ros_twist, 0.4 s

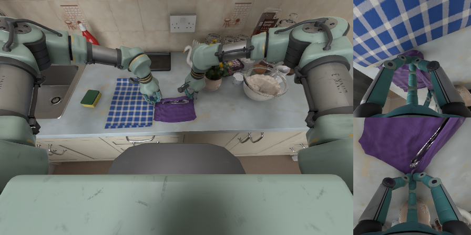R 529 -78 956, 6 7 -100, 98 17 7, 1, tips 0 -7 146, 8 5 147, -7 5 147. L 512 108 945, 3 -14 -99, 99 17 1, 0, tips 0 5 148, 7 -4 147, -6 -2 149. Base. Head 0 60. Camera 94 0 1486, 50 0 -87, 0 -100 0

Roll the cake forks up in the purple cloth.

right_twist: {linear: {x: -0.022, y: 0.000, z: -0.012}, angular: {x: 0.00, y: 0.00, z: 0.00}}
right_gripper: {position: 0.050}
right_thumb: {thumb_x: 0.000, thumb_y: 0.000, thumb_z: 0.000}
right_index: {index_x: 0.000, index_y: 0.000, index_z: 0.000}
right_middle: {middle_x: 0.000, middle_y: 0.000, middle_z: 0.000}
left_twist: {linear: {x: -0.016, y: -0.001, z: -0.009}, angular: {x: 0.00, y: 0.00, z: 0.00}}
left_gripper: {position: 0.057}
left_thumb: {thumb_x: 0.000, thumb_y: 0.000, thumb_z: 0.000}
left_index: {index_x: 0.000, index_y: 0.000, index_z: 0.000}
left_middle: {middle_x: 0.000, middle_y: 0.000, middle_z: 0.000}
cmd_vel: {linear: {x: 0.000, y: 0.000}, angular: {z: 0.000}}
head: {pan: 0.00, tilt: 0.00}
